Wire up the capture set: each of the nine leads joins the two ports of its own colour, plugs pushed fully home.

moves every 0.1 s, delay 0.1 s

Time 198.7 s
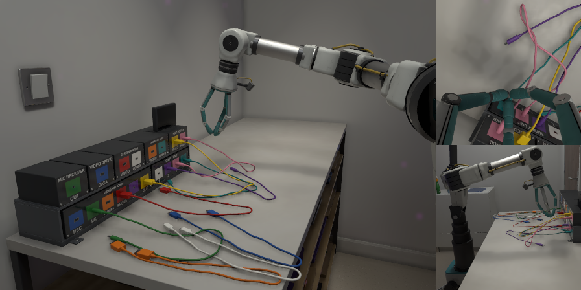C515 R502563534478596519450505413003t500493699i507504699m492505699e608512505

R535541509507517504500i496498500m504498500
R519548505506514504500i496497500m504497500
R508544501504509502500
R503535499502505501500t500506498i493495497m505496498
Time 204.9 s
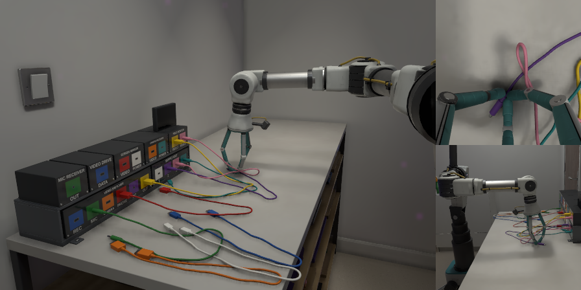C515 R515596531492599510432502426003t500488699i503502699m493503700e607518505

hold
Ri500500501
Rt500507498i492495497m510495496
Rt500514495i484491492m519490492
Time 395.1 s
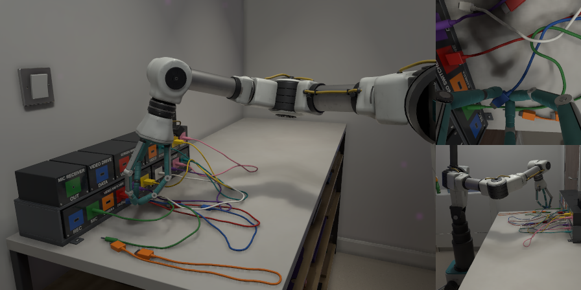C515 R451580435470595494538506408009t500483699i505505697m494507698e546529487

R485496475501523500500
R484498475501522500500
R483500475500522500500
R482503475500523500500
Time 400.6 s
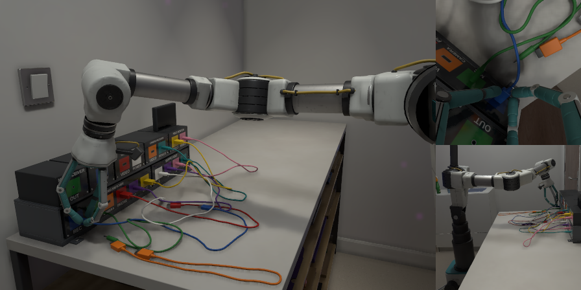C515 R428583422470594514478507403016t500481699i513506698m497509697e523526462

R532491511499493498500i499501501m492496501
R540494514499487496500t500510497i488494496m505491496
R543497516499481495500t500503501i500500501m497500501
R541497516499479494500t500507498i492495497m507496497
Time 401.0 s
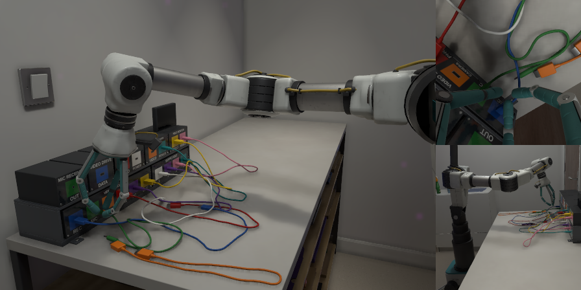C515 R440581426472595510490507401005t500488698i507504697m495503696e531527473

R538498515499478494500t500497502i507504503m492505503
R536498513499478493500
R535499513499478493500
R535499512499478494500
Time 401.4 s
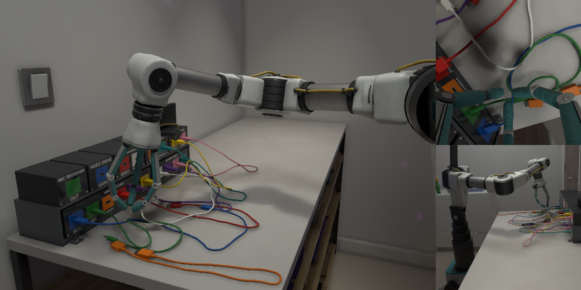C515 R453581431477597502516506401017t500485699i513507700m487507699e540528482

R535499513499478494500
R537500514498478494500
R539501515499479494500
R541504515499481494500
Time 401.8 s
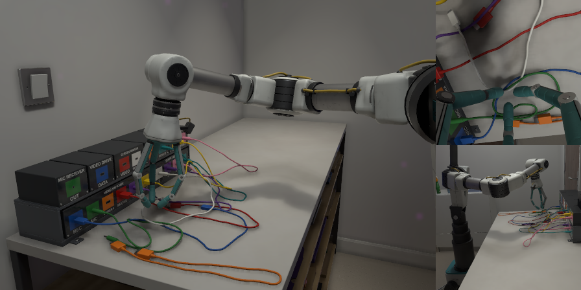C515 R466582436484599495541502409018t500485699i513508700m487508699e549529489

R535508512499487496500
R526511508499493497500
R514509504500497499500
hold
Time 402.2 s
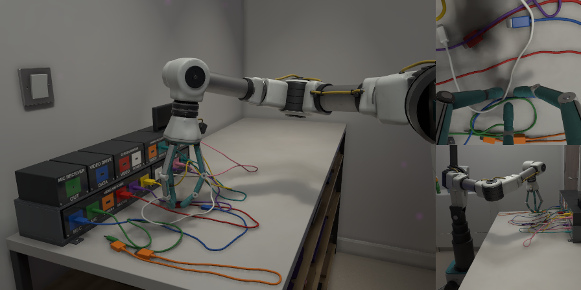C515 R476585440488599492552500414018t500485699i513508700m487508699e556530493

hold
hold
R500507500501493499500
R500515501502486498500
R500520501503480497500
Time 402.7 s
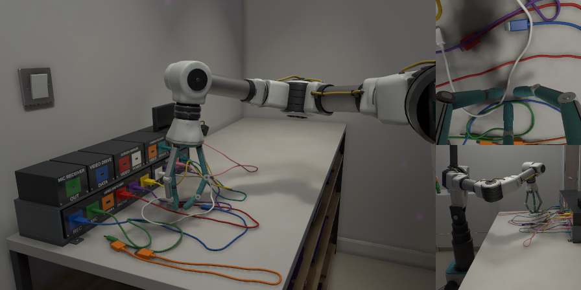C515 R476587440489599493556500417018t500485699i513508700m487508699e557532493

R500520500503480497500
R500518499502485497500
R500515499t500503500i497499500m502499500
R500511499t500505500i495497500m504498500
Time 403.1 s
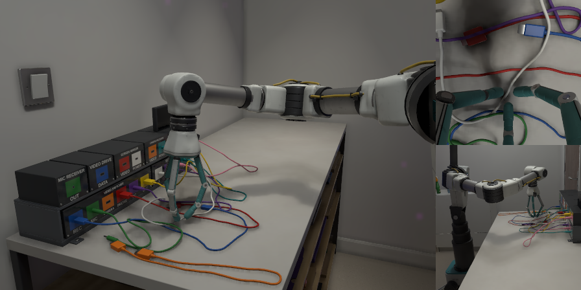C515 R477594441494600494572500430018t500485699i513508700m487508699e555534492

R501507498t500505500
Rt500505500i495497500m504498500
Rt500505500i496498500m504498500
R500502499t500505500m504497500
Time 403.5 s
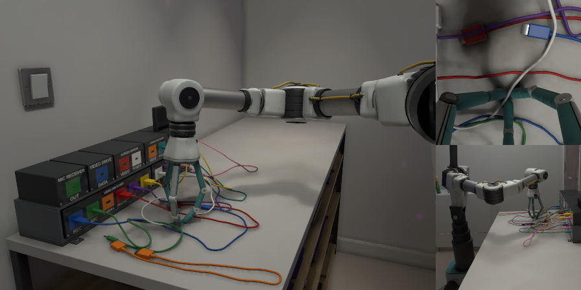C515 R477596440494600494572500431006t500491700i508504699m491506700e555535492

Rt500506500i496498500m505497500
R500499499m505497499
R501496498t500507499i495497500m506496499
R503491497t500508499m507495499
R506487496t500504499i498498499m503497499
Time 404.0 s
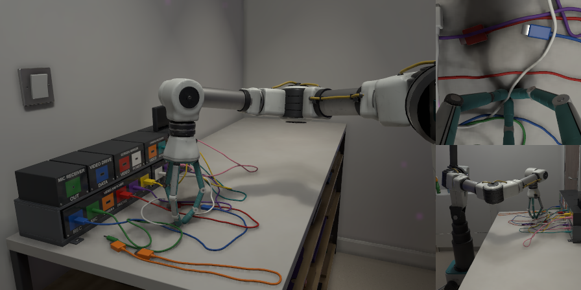C515 R477595441495600494572500431004t500493701i507505701m492505701e555534492

R505488497t500509496i491494496m509494496
R504492498t500514494i485491493m515490493
hold
R501498499
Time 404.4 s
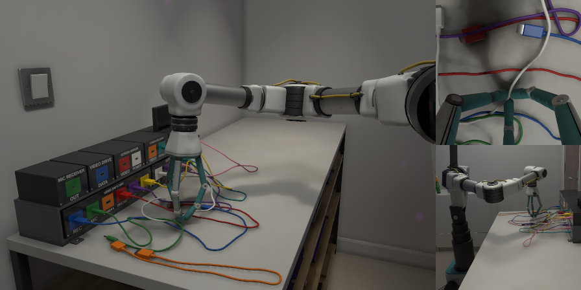C515 R478592440494600494572500431002t500494701i507505700m494505701e556533492

hold
hold
R509499496
R518500494e513498507
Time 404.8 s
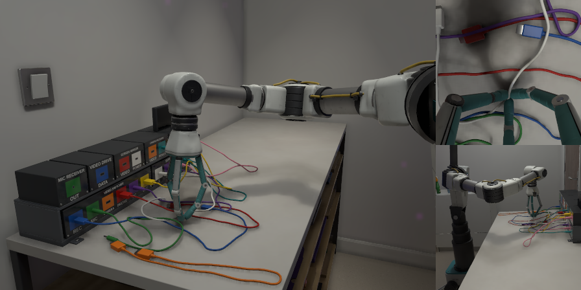C515 R478592440495600494572500431002t500494701i507505700m494505701e556533492

R528500492
R533499492
R536500493
R537500494
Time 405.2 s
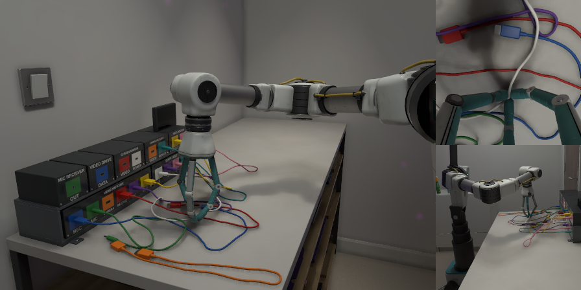C515 R488592438494600494572500431002t500494701i507505700m494505701e562533496

R537499495
R537499496
R537499497
R536499498
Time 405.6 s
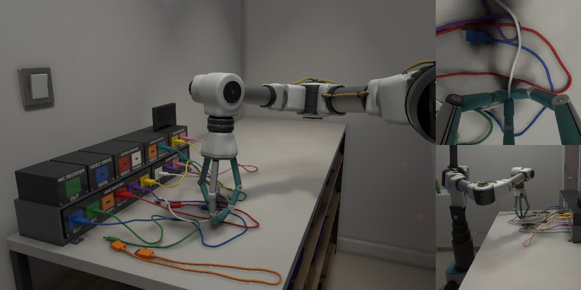C515 R501592437494600494572500431002t500494701i507505700m494505701e571533499

R533499499
R528499499
R518499499
R509499499
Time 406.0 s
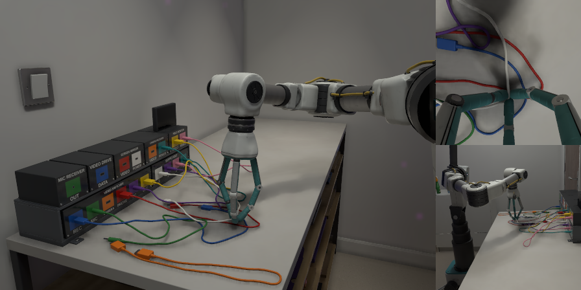C515 R511592437494600494572500431002t500494701i507505700m494505701e579533501

hold
hold
hold
hold
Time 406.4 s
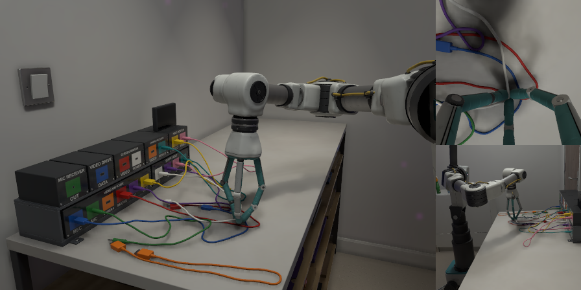C515 R511593437494600494572500431002t500494700i507505700m494504701e579533502

R501501498t500511496i488492495m512492495
R501503499t500506497i492495497m507495496
R501503499t500496499i501500499m498500499
Rt500490499i506503499m493503499
Rt500490499i507504499m492504499
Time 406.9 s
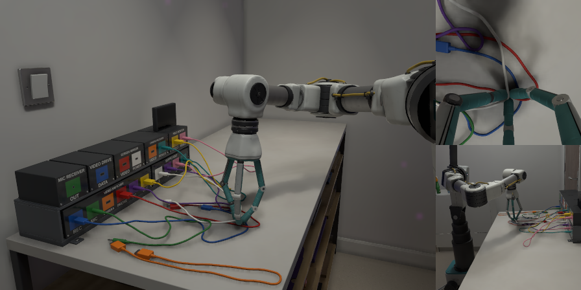C515 R512594437495600494572500431004t500492700i507504700m493505700e579533502

Rt500492500i506504500
Ri502501500m498501500
Rt500501500
R500496498
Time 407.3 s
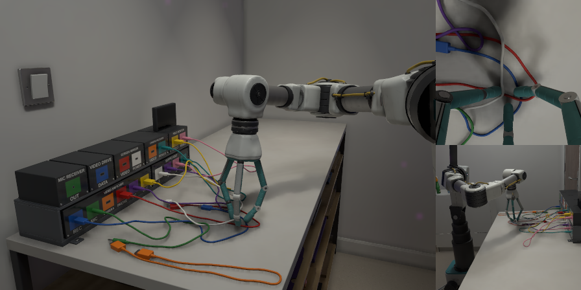C515 R512594437495600494572500431020t500482700i514508699m486508699e579533502

R499491499t500503500
R495484502500503501500
R489479506500507502500t500501500
R484478510501514503500
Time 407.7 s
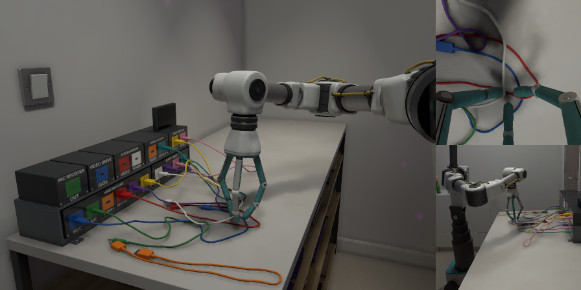C515 R510590438494600494570500429018t500484700i514508699m487508699e579532502

R480480512501519503500
R479485513501522503500
R479488513501523504500
R480491513501523504500
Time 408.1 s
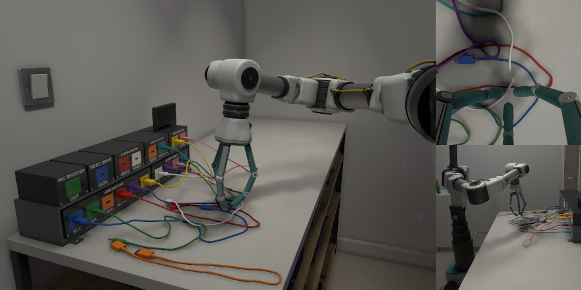C515 R503584443489599497551503414018t500485700i514508699m487508699e577530501

R481492512502523504500e497494500
R481494512502524504500
R481494512501524504500
R482495512501524505500
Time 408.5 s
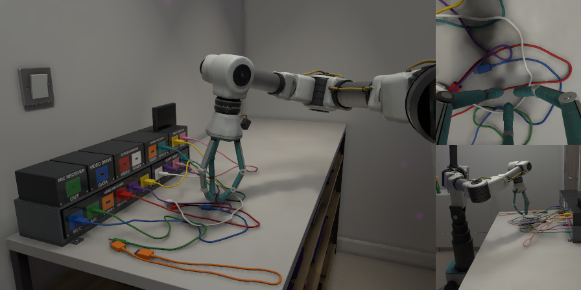C515 R496582447485599501529506404018t500485700i513508699m487508699e575528501

R482496512501523504500
R482497511501523504500
R482497511501523504500
R481498512502524504500
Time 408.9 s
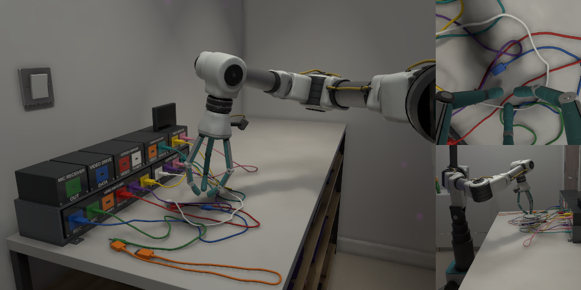C515 R489581452481598507498507400018t500485700i513508699m487508699e572528500

R481498512502524504500
R480499512502523504500
R478500513501523505500
R477501514501523505500
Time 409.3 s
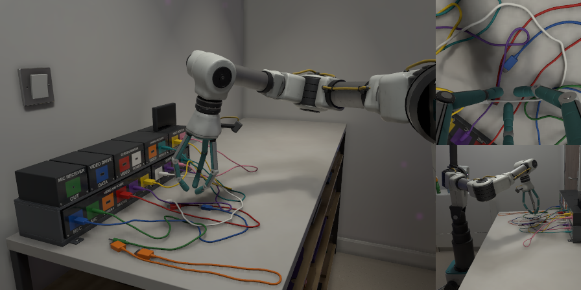C515 R483581457480597514473508404018t500485700i513508699m487508699e568528498

R475502516501523504500
R475503516501518503500
R477503514501513502500
R484502510
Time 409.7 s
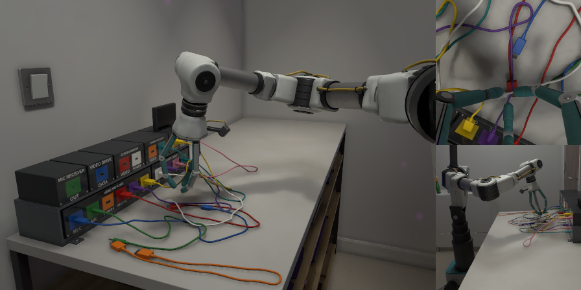C515 R473583464480596520449507414018t500485700i513508699m487508699e562528496

hold
hold
hold
hold
R500502495499504500500t500499500i501501500m499500500e498499499
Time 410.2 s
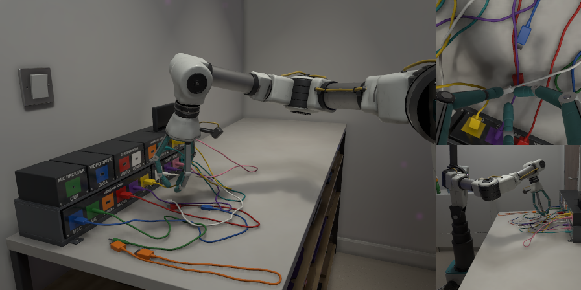C515 R471583465480596521447507416018t500485700i513508699m487508699e561529495

R500505493497508499500
R499507490496510498500
R499507490495511497500
R499506489495511497500
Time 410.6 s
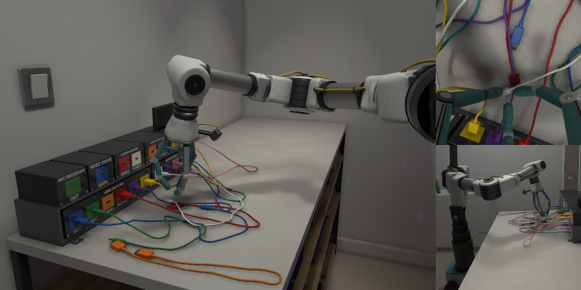C515 R471585463483597519440505420020t500484700i514508699m486508699e558529494

R500504490496512497500
R500502490496512498500
R499502491496512498500
R500503493495512498500
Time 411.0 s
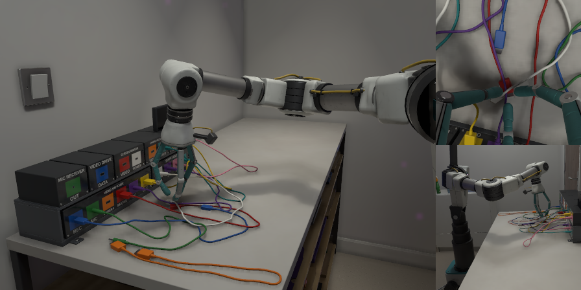C515 R471587460489598516430503429020t500484700i514508699m486508699e555530492

R500504496495511497500
R500505498495511497500
R499506500496511497500
R500508500497508498500
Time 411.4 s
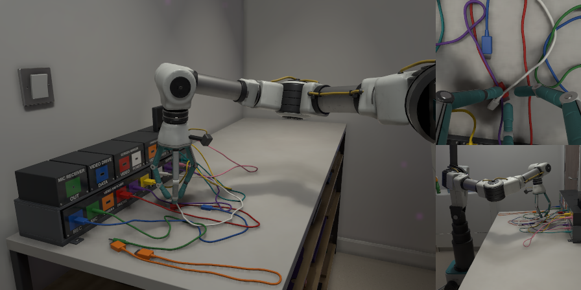C515 R471589459494599511421502439020t500484700i514508699m486508699e553532491

R500509499
R501508499
R501506499t500503500i498499500m502499500
Rt500505500i496498500m504498500
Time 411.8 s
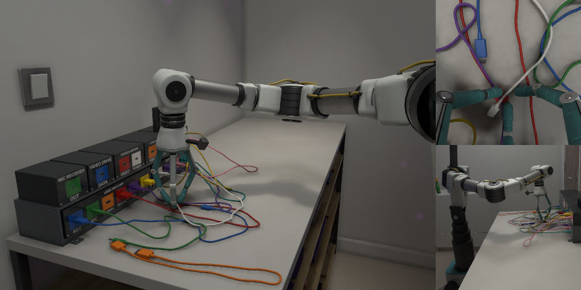C515 R471592459496599509418502443020t500484700i514508699m486508699e553534490

R502500499t500505500m504498500
R502499499t500505500i496498500m504498500
R503499500t500505500i496498500m504498500
Rt500505500i496497500m504498500
